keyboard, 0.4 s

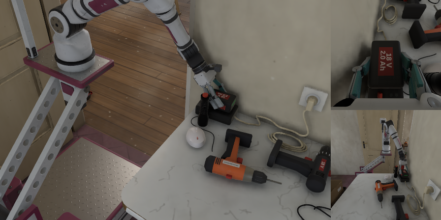R 228 872 1086, 57 76 -32, -48 0 -88, 69. Camera 960, 0 65 76, 100 0 0

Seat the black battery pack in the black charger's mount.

> f12 x10
